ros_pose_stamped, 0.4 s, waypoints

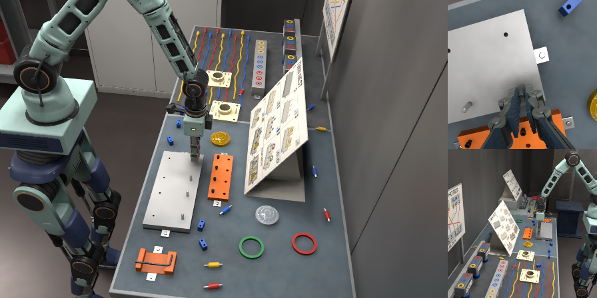R 449 37 55, -1 -1 -100, 0 100 -1, 10. Base. Camera 589 -889 1001, -4 71 -70, 99 9 4
pose: {position: {x: 0.4489, y: 0.0366, z: 0.0548}, orientation: {x: -0.001, y: -1.000, z: 0.004, w: 0.005}}
gripper: {position: 0.0098}
base: {forward: 0.0000, left: 0.0000, turn_left: 0.000}

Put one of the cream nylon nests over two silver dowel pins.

pose: {position: {x: 0.4487, y: 0.0366, z: 0.0561}, orientation: {x: -0.002, y: -1.000, z: 0.004, w: 0.005}}
gripper: {position: 0.0216}
base: {forward: -0.0002, left: -0.0001, turn_left: 0.000}
